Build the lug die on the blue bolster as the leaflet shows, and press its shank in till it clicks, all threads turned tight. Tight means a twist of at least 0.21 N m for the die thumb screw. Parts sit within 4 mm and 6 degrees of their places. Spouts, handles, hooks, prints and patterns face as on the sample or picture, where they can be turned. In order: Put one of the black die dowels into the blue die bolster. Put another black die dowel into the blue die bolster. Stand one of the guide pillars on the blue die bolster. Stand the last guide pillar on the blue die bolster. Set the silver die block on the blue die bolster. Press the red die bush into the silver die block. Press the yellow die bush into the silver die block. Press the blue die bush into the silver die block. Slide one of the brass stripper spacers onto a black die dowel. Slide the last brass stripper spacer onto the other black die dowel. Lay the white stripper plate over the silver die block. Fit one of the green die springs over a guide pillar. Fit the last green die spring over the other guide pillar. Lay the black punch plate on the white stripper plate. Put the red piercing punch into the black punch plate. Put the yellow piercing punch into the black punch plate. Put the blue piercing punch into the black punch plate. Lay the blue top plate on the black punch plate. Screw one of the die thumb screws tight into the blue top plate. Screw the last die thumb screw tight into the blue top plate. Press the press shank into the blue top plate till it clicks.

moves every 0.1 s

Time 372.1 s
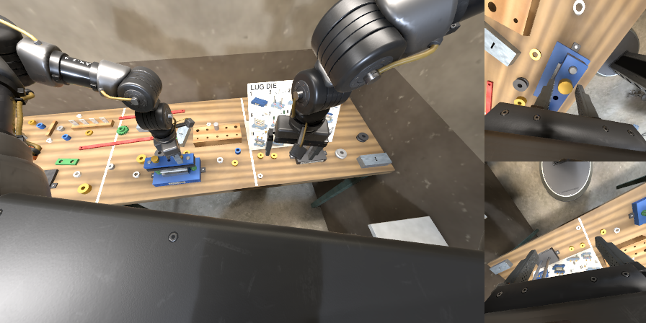C561 R534602312500600500401500511110e587501312 L439639331497600499539500408040e388539327

L486478498501496500500
L472481497501493499500
L457492495501490498500
L452505494500490498500e455507463
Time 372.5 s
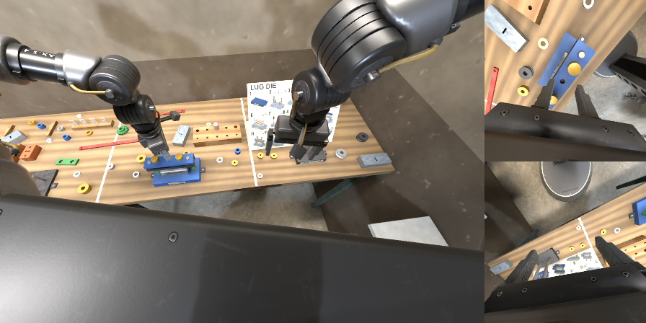C561 R534602312500600500401500511110e587501312 L431632330498600500545501411040e376536318

L458514494500492499500e465511469
L473518497500495499500e480511481
L489517499500497500500
L499512500
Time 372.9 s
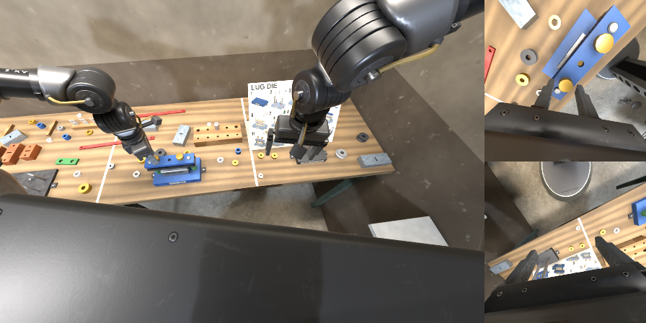C561 R534602312500600500401500511110e588501312 L416639328501600500555500416040e367540309

L502506500
hold
hold
hold
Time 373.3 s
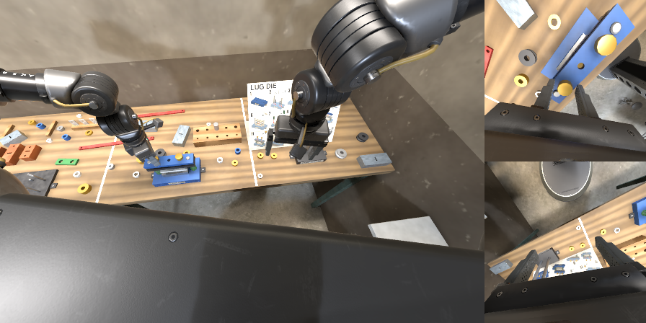C561 R534602312500600500401500511110e587501312 L416640328500600500555500416040e367541310

L500500500500500500460
hold
hold
hold
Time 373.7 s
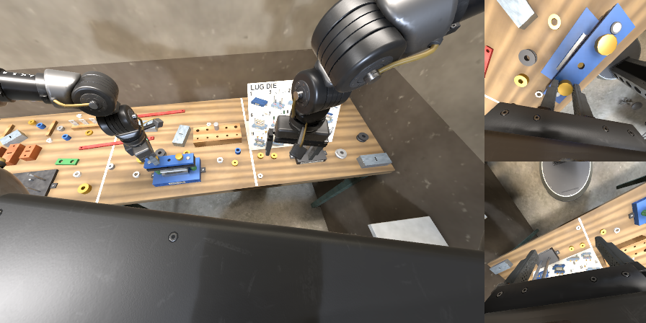C561 R534602312500600500401500511110e587501312 L416640328500600500555500416027e367541309

hold
hold
L500499500500503500500
L500499500500515500500
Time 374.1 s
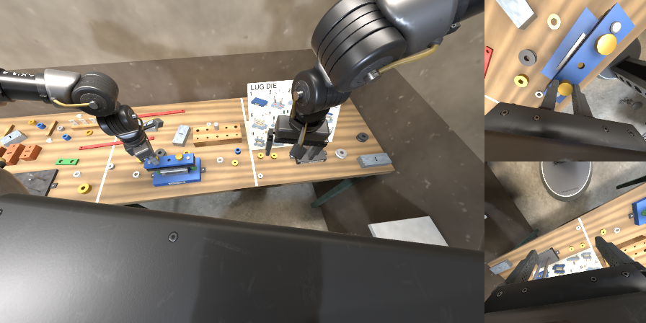C561 R534602312500600500401500511110e587501312 L416640328500600500553500415026e367541310

L500499500500529500500
L500500500500537500500
L500500500500535500500
L500500500500523500500
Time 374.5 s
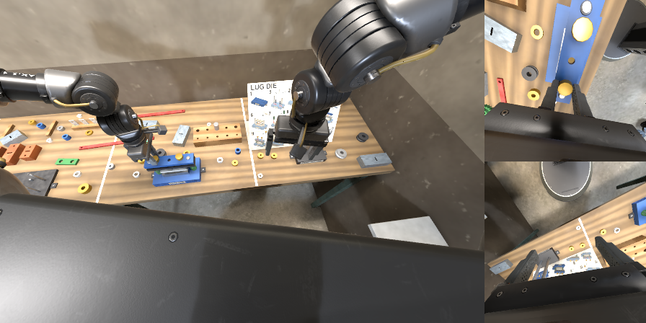C561 R534602312500600500401500511110e587501312 L416640328500600500510500401027e367541310

L500500500500510500500
hold
hold
L500500500500501500514
hold
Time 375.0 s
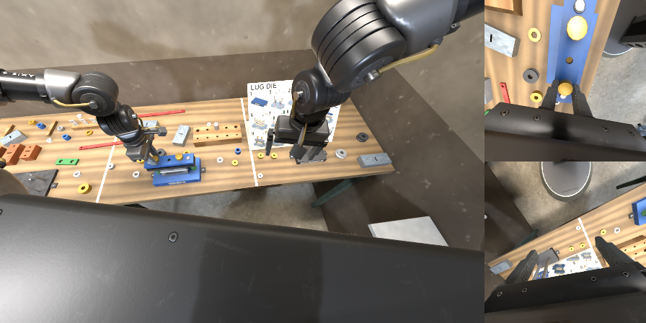C561 R534602312500600500401500511110e587501312 L416640328500600500506500400026e367541310

hold
L500500500500501500500
L500499500
L500494499
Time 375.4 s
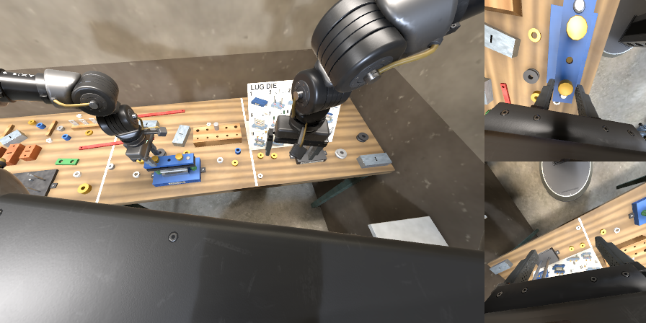C561 R534602312500600500401500511110e587501312 L416640328500600500505500400040e367541309

L502488501
L509485509e508487507
L518487519
L528496531
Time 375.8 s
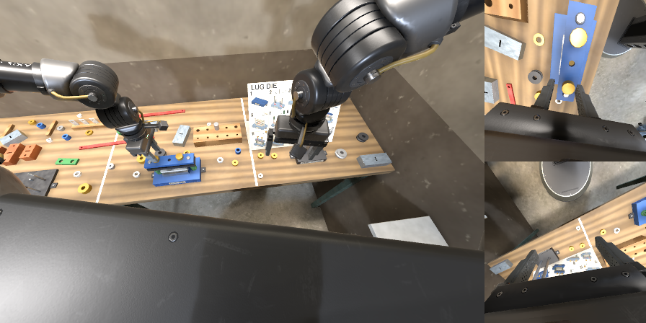C561 R534602312500600500401500511110e587501312 L418636331500600500505500400040e370537313

L536504539500499500500
L538509542
L539510543500498500500
L538510542e545505528
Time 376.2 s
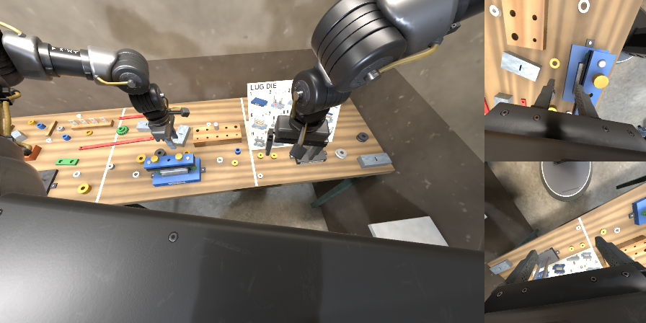C562 R534602312500600500401500511110e587501311 L434638348500600499507499400040e386539326

L538509542501498500500e549505526
L538509542501498500500
L538509543501498500500
L538511542501498500500
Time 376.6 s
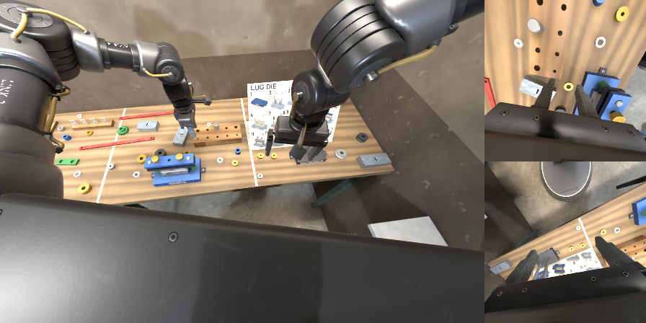C561 R534603312500600500401500511110e587501312 L450642367500600499510499400040e407542336

L537511542501498500500
L537515541501498500500
L533520538501498500500
L523528526
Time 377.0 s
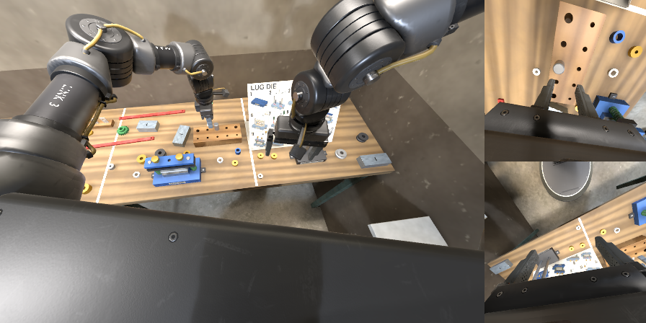C561 R534602312500600500401500511110e587501312 L463647381500600500512500401040e431550341

L511533513
L502529504
L498520501
L498510500
